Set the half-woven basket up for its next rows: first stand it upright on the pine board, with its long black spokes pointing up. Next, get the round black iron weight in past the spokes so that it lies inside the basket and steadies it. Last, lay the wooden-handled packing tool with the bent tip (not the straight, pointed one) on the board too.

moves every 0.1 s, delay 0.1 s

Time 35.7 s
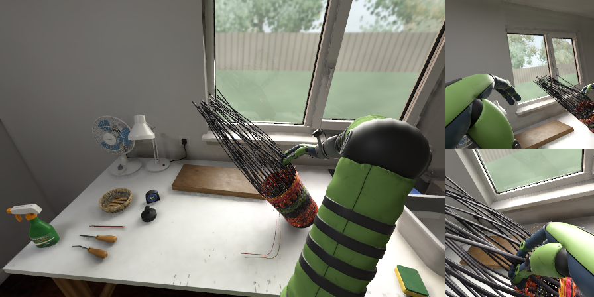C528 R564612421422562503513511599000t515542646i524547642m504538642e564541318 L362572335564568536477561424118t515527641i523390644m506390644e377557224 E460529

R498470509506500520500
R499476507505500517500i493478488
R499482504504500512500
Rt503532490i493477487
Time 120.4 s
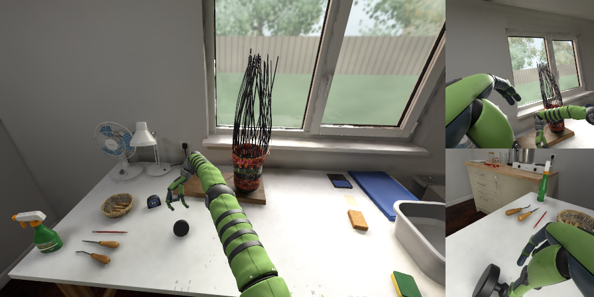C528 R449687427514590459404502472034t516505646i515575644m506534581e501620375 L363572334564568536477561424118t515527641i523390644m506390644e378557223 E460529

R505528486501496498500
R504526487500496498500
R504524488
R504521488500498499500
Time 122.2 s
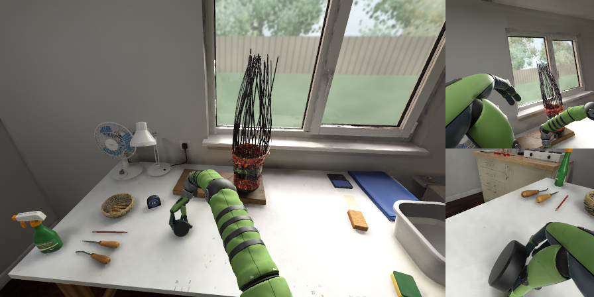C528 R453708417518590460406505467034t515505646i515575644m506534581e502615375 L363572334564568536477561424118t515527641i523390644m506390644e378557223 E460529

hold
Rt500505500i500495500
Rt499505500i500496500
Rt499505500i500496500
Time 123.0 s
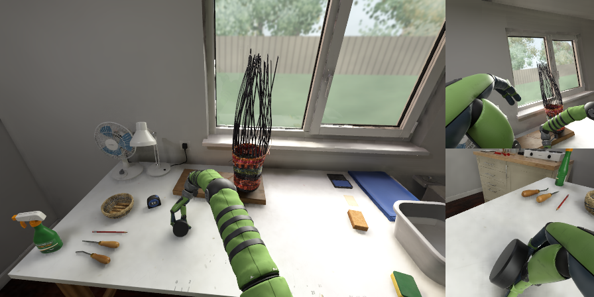C528 R453708417519590460406505467019t516514646i515563644m506535580e502615375 L363572334564568536477561424118t515527641i523390644m506390644e378557223 E460529

Rt499505500
Rt499505500i500495500
Rt499505500i500495500
Rt499505500i499500500
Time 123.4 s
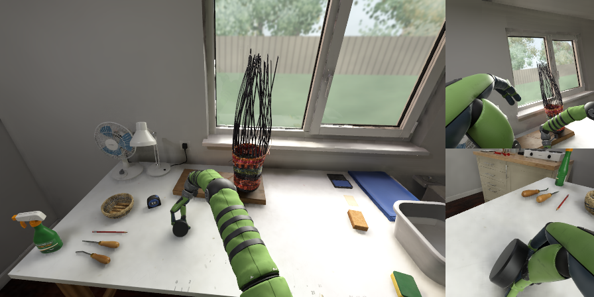C528 R453708417519590460406505467014t516517647i515558644m506535580e502614375 L363572334564568536477561424118t515527641i523390644m506390644e378557223 E460529

Rt499505500i500501500
Rt499505500
Rt499505500
Rt499505500
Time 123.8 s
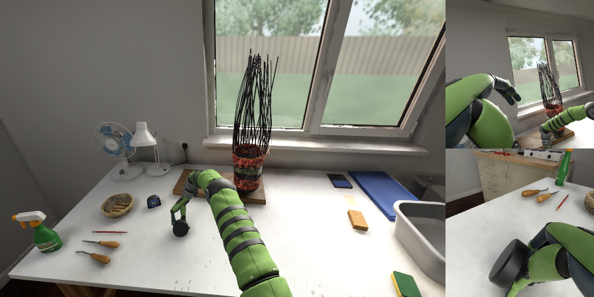C528 R454708417519590460406505467012t516520647i516559644m506535580e502615375 L363572334564568536477561424118t515527641i523390644m506390644e378557223 E460529

Rt499505500
Rt499505500
hold
Rt499505500
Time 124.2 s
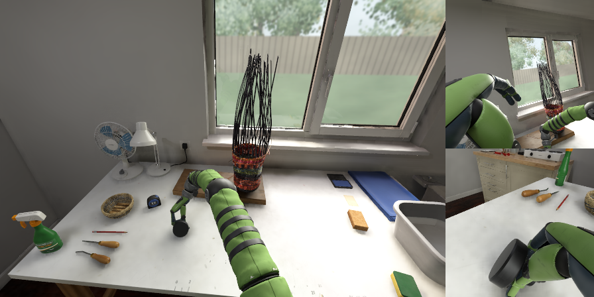C528 R454708417519590460406505467009t515522647i516559644m506535580e502614375 L363572334564568536477561424118t515527641i523390644m506390644e378557223 E460529

hold
hold
Rt500505500i500494498
Rt500514500i501485495m500499497
Rt500517500i501484494m500500496
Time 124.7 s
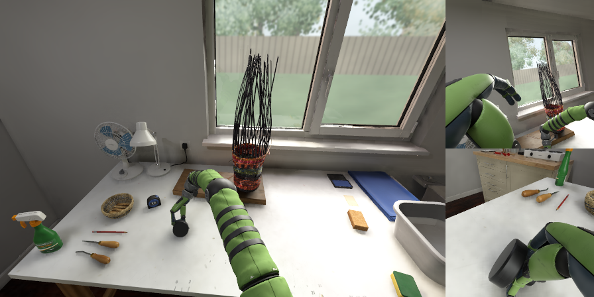C528 R453708417519590460406505467006t515525647i515558644m506535580e502615375 L363572334564568536477561424118t515527641i523390644m506390644e378557223 E460529

Rt500516499i501486494m500500496
R500498499i501487495m501500496
Ri502486495m501500496
hold
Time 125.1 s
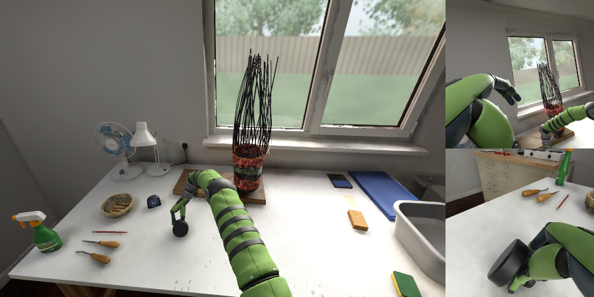C528 R453708417519590460406505467000t516531647i515554643m506536578e502615375 L363572334564568536477561424118t515527641i523390644m506390644e378557223 E460529

Rm500500496
hold
hold
Rm501500496
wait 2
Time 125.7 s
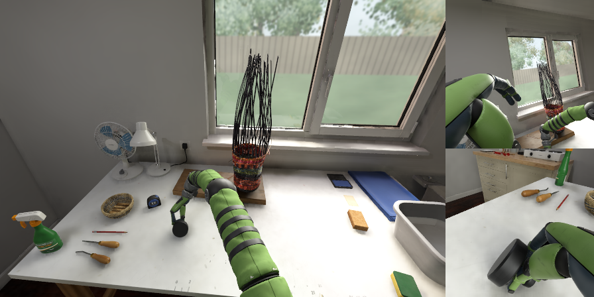C528 R453708417519590460406505467000t516532647i516554643m506536575e502615375 L363572334564568536477561424118t515527641i523390644m506390644e378557223 E460529

R500498498
hold
hold
hold
R501493498
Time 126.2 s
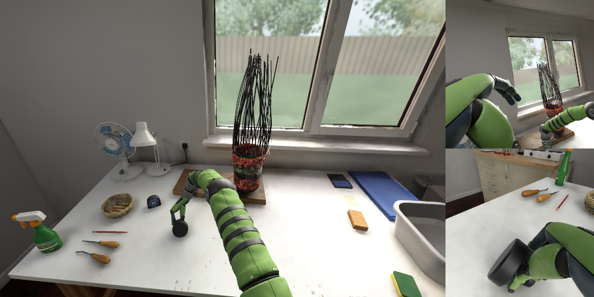C528 R453708416519590460406505467000t516532647i516554643m506536575e502614375 L363572334564568536477561424118t515527641i523390644m506390644e378557223 E460529

R501489498
R502484498501500500500
R502481498502501501500t498513498i502481491m500500496
R503478498505503502500t498517498i502478489
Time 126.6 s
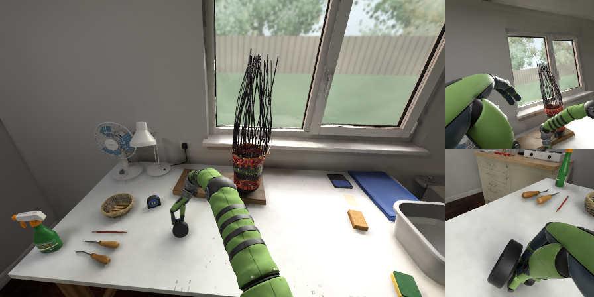C528 R454705416519590460406505467000t517533647i516555644m507537575e502610374 L363572334564568536477561424118t515527641i523390644m506390644e378557223 E460529

R503477497508505503500t499521497i503475487m500500496
R504476497512507505500t499524496i504472485m500500496
R505477496515508506500t499527495i506469483
R506478496517509507500t499528494i505467481m500500496
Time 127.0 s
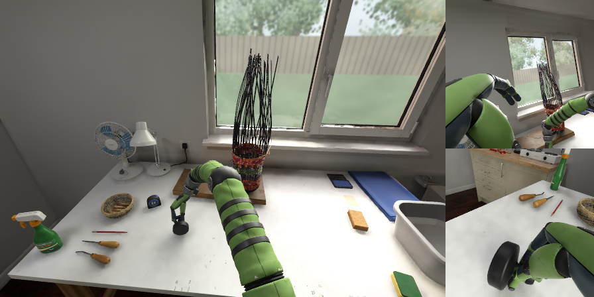C528 R454700416513594469404505474000t517536647i516555643m506537572e508594371 L363572334564568536477561424118t515527641i523390644m506390644e378557223 E460529

R506478496518510507500i504468482
R506479496517510506500
R506481496515509506500
R504487496510506504500
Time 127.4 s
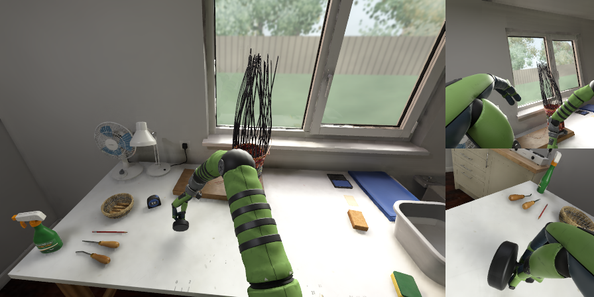C528 R456694416504599489401502486000t517537647i515555643m506538571e516577365 L363572334564568536477561424118t515527641i523390644m506390644e378557223 E460529

hold
hold
Rt498525495m501499497
R500495499
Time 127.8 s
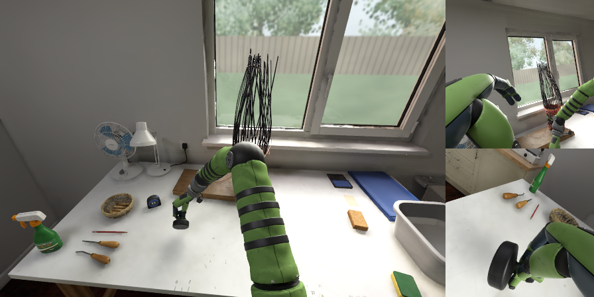C528 R456693416501600496401501490000t517537647i515555643m506538570e519575364 L363572334564568536477561424118t515527641i523390644m506390644e378557223 E460529

hold
hold
R502494499500503500500
R503492500500507500500
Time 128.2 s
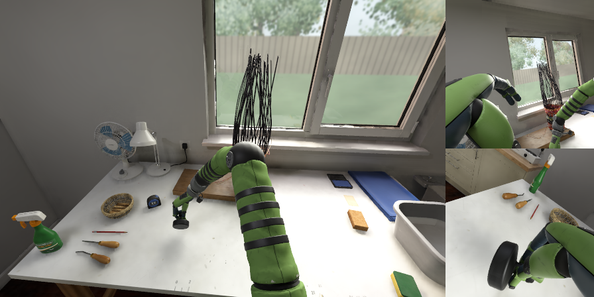C528 R456692416501600495401501490000t517538647i515555643m507538570e519574364 L363572334564568536477561424118t515527641i523390644m506390644e378557223 E460529

R505489500501512500500
R506487501501517500500
R508485501502520500500
R508484502502522500500e505481486
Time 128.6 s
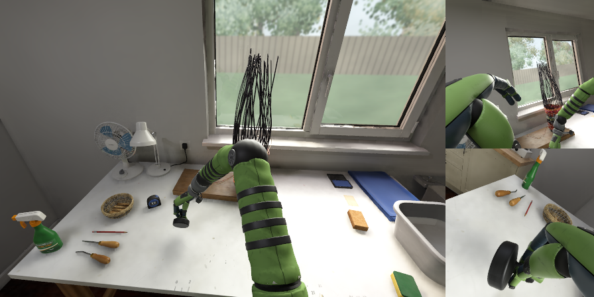C528 R458690417501600497400501504000t517538647i515555643m507538570e521570361 L363572334564568536477561424118t515527641i523390644m506390644e378557223 E460529

R509483502502522500500e504481486
R509483502502523500500t497525495e504482485
R509483502502523500500e504483486
R509484501502523500500e503484486
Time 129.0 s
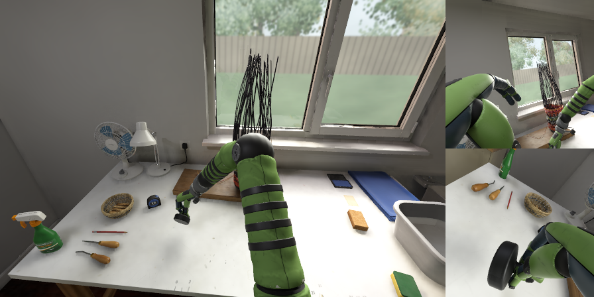C528 R460686418501600499405501530000t517538647i515555643m507538570e523563356 L363572334564568536477561424118t515527641i523390644m506390644e378557223 E460529

R509483502503523500500e501484486
R508483501503523500500e500485485
R509483502503523500500e497486485
R508483501503523500500e493487484
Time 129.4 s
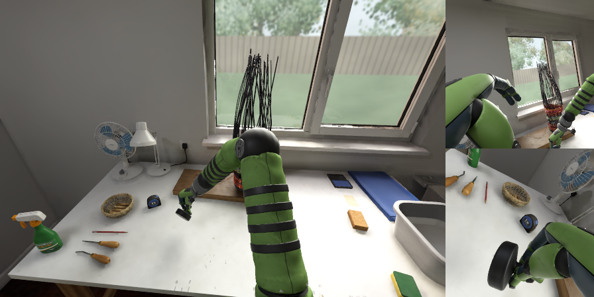C528 R463681419502600502416501555000t516538647i515555643m507537570e524557350 L363572334564568536477561424118t515527641i523390644m506390644e378557223 E460529

R508483502503523500500t496524494e488486483
R508483502502523500500
R508484502502523500500
R509484501502522500500
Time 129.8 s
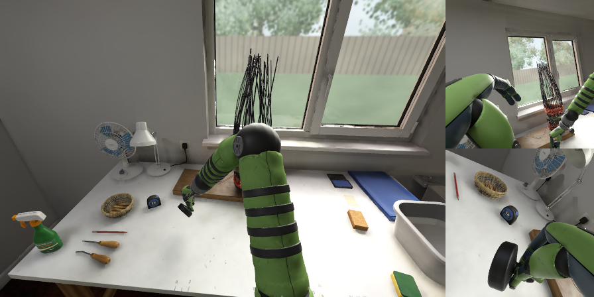C528 R466677420504600504434499575000t515538647i515555643m507537570e519553344 L363572334564568536477561424118t515527641i523390644m506390644e378557223 E460529

R509483502503522500500e471490477
R510481502503521501500e470491476
R512480503502521502500e468492474
R514479502502520503500e461493471
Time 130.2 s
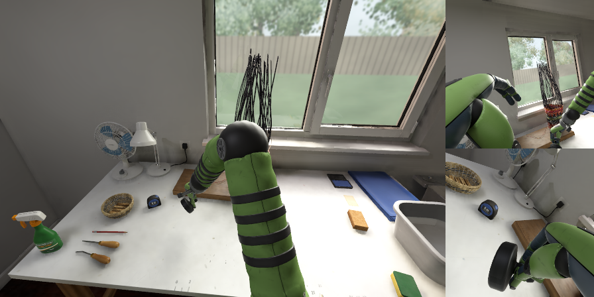C528 R469672422505600506455497589000t515538647i515555643m507538570e510549336 L363572334564568536477561424118t515527641i523390644m506390644e378557223 E460529

R516475503502520504500e453497465
R518471504502520506500e449499462
R523464505502520508500e456499462
R527458506502521511500e467498465
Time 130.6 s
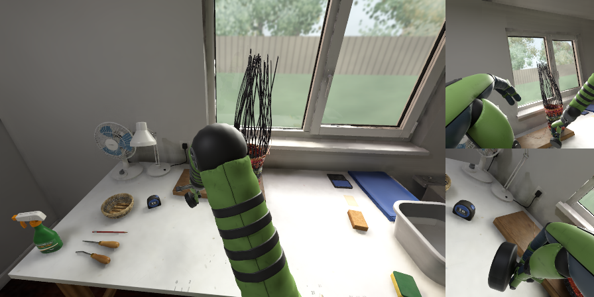C528 R474665423501600507477494597000t515537647i515555643m507538570e496547324 L363572334564568536477561424118t515527641i523390644m506390644e378557223 E460529

R530455506503520513500e482496472
R532454507502519514500e490495477
R532454507502518514500e494495481
R532454507502518514500e495496483
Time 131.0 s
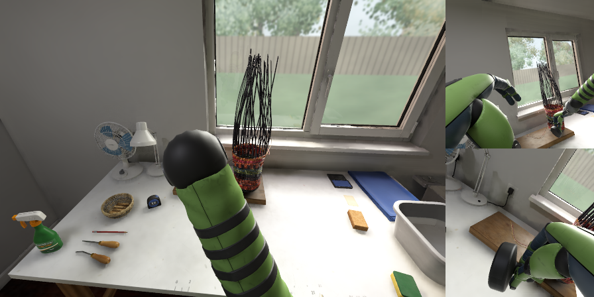C528 R483651426489599510501490599000t515537647i515555643m507538570e492545315 L363572334564568536477561424118t515527641i523390644m506390644e378557223 E460529

R531454506503518515500e494497484
R532454506503518515500
R531454506503518515500
R532454507502518515500
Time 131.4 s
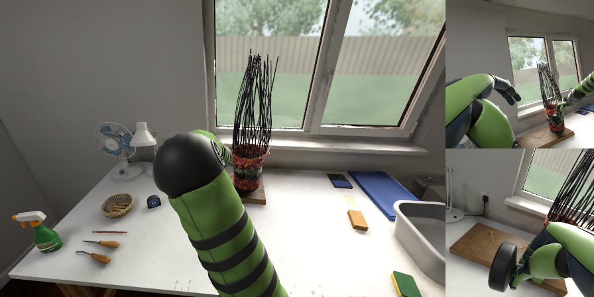C528 R492636429475595516524490597000t515537647i515555643m507538570e490544310 L363572334564568536477561424118t515527641i523390644m506390644e378557223 E460529

R532454507502518515500
R532453508502518515500
R532452508502517515500
R533450509502517515500e496504503
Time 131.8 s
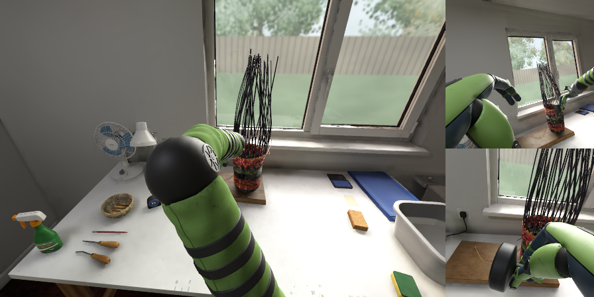C528 R502621432463590524545494589000t515537647i515555643m507538570e488544308 L363572334564568536477561424118t515527641i523390644m506390644e378557223 E460529

R533449509501516516500e499503506
R534448510501516516500e501503509
R534447510501515517500e506500511
R535446511502515517500
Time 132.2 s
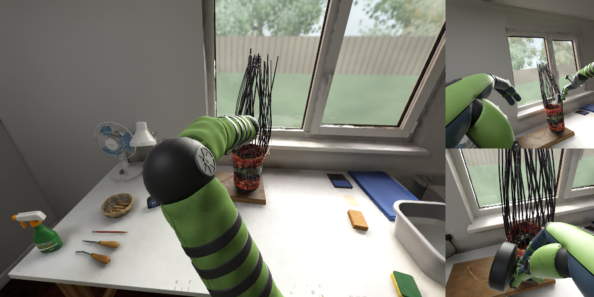C528 R512605437453582533561503579000t515538647i515555643m507538570e489545310 L363572334564568536477561424118t515527641i523390644m506390644e378557223 E460529

R534446511501514517500
R534446511501514517500
R534446511501514516500
R534447511502514516500
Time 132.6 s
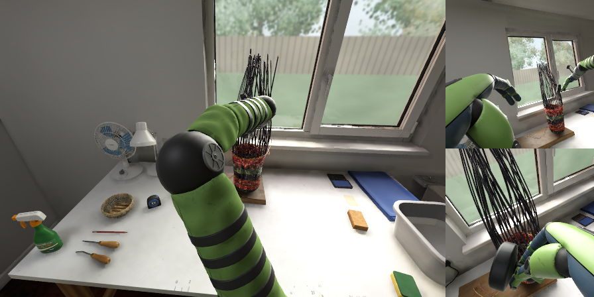C528 R522587441444572542571516568000t515538647i515555643m507538569e493544315 L363572334564568536477561424118t515527641i523390644m506390644e378557223 E460529

R531450512502513515500
R528455513502512513500e516502520
R524463516501509510500
R519470518501506507500i505467481
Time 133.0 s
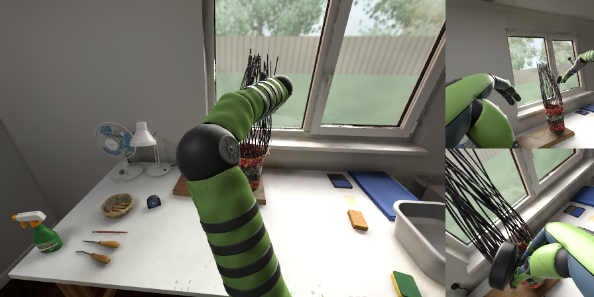C528 R532571447440561551577528557000t515538647i515555643m507538569e499544321 L363572334564568536477561424118t515527641i523390644m506390644e378557223 E460529

R515476521501503504500
R513480523501502503500
R512483525
R512485526
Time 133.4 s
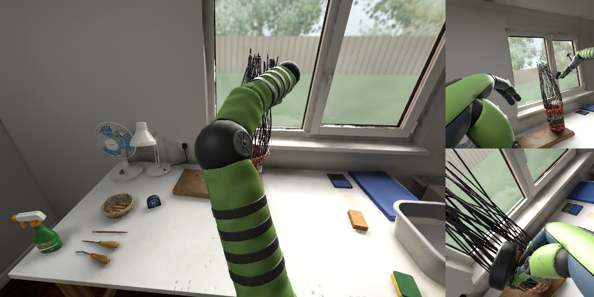C528 R537563455439558553578533554000t515538647i515555643m507538569e506546330 L363572334564568536477561424118t515527641i523390644m506390644e378557223 E460529

R511487523
R509489518
R505492509
hold
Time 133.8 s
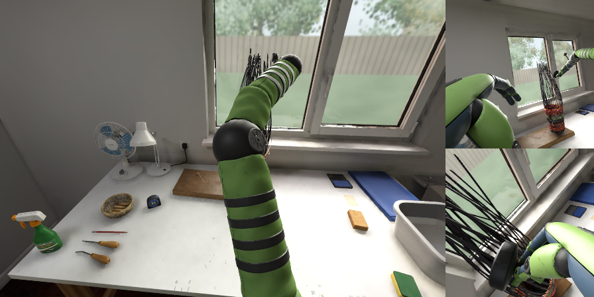C528 R540560463439558553578533553000t515538647i515555643m507538569e512549337 L363572334564568536477561424118t515527641i523390644m506390644e378557223 E460529

R501495499
hold
hold
R501497497502500499500
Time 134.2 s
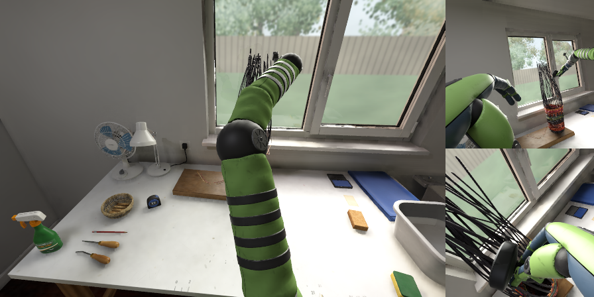C528 R540560464438558554578533553000t515538647i515555643m507538569e513549337 L363572334564568536477561424118t515527641i523390644m506390644e378557223 E460529

hold
R500496497
hold
hold
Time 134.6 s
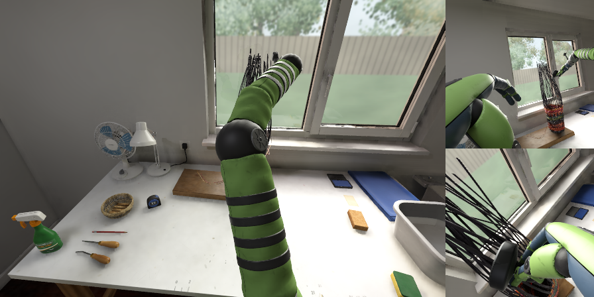C528 R540560464439558554578532554000t515538647i515555643m507538569e512549337 L363572334564568536477561424118t515527641i523390644m506390644e378557223 E460529

hold
Re504497497
Re512491491
Re520486486
Re524485484
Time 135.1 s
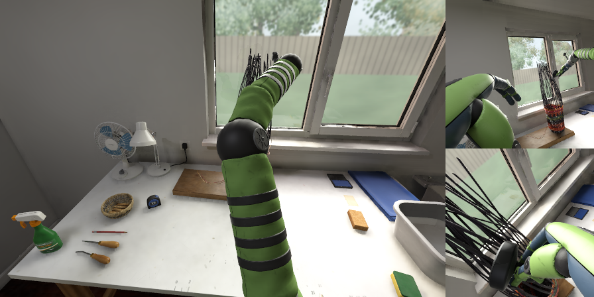C528 R540560464439558554578532554000t515538647i515555643m507538569e516546334 L363572334564568536477561424118t515527641i523390644m506390644e378557223 E460529

Re525487485
Re525489487
Re525490488
Re525491490
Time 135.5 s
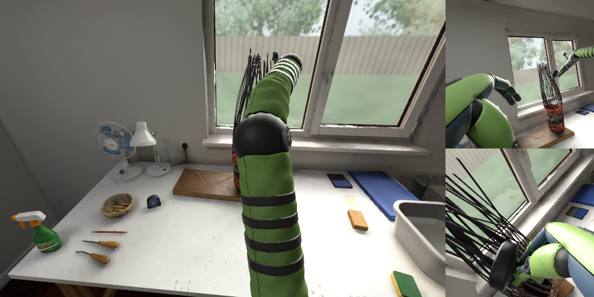C528 R540560464439558554578532554000t515538647i515555643m507538569e524542330 L363572334564568536477561424118t515527641i523390644m506390644e378557223 E460529

Re519494493
hold
hold
hold
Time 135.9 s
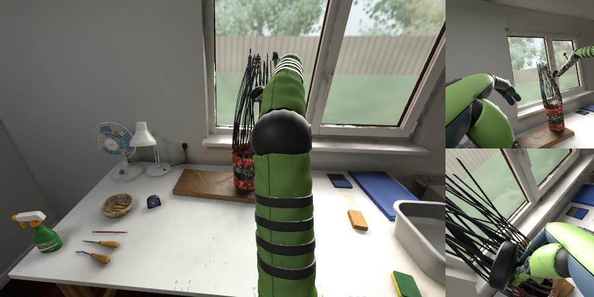C528 R540560464439558554578532554000t515538647i515555643m507538569e529541328 L363572334564568536477561424118t515527641i523390644m506390644e377557223 E460529

hold
hold
R500498502501502502500t499524495
R499500507501503504500
R498502514500505506500
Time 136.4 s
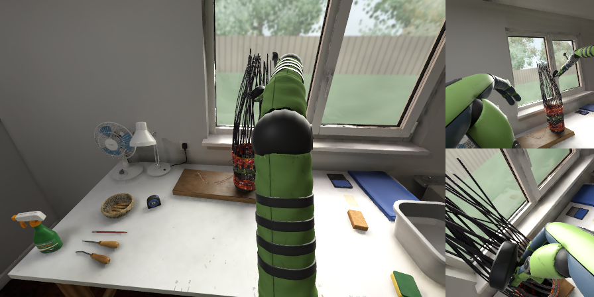C528 R540560465439557555578533553000t515538647i515555643m507538569e529541329 L363572334564568536477561424118t515527641i523390644m506390644e377557223 E460529

R498504517499505507500
R498506518499506507500
R498507518499505507500
R498507515500504505500
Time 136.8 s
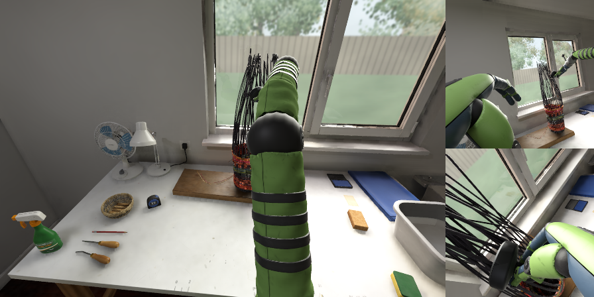C528 R539562471438553557578540548000t515539647i515555643m507538569e527546336 L363572334564568536477561424118t515527641i523390644m506390644e378557223 E460529

R498508513500503503500
R498509510500502502500
R497510509
R497511508500500500500
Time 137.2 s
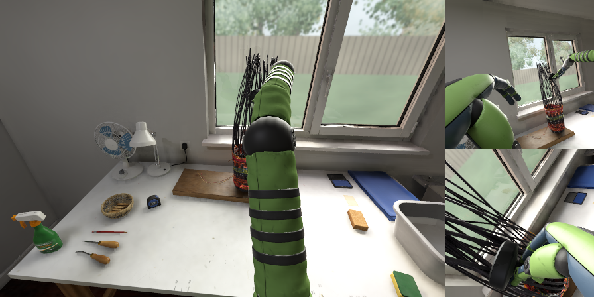C528 R538566476437551559578544545000t515539647i515555643m507538569e526549341 L363572334564568536477561424118t515527641i523390644m506390644e378557223 E460529

R497512508
R497511508500500499500
R498512508
R497512508499500499500
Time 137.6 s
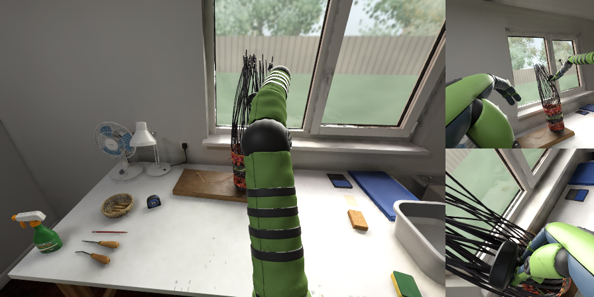C528 R537571480437552558578545544000t515539647i515555643m507538569e526552344 L363572334564568536477561424118t515527641i523390644m506390644e378557223 E460529

R498512508
R498510507
R498509506
hold
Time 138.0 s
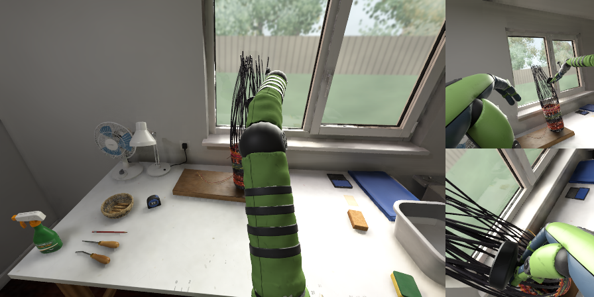C528 R536576483437553557578545544000t515539647i515555643m507538569e525555347 L363572334564568536477561424118t515527641i523390644m506390644e378557223 E460529

R500500500
hold
hold
hold
